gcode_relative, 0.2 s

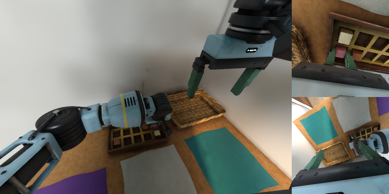R 384 -197 358, 0 0 -100, 0 100 0, 110. L 507 -86 32, 21 3 -98, -13 99 0, 28. Base. Head -6 43. Camera 200 -8 526, 73 -7 -68, -10 -99 0

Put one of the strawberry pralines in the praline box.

T2 G91 G1 X0.0 Y-0.2 Z1.0 A0.0 B0.0 C0.0 S27.3
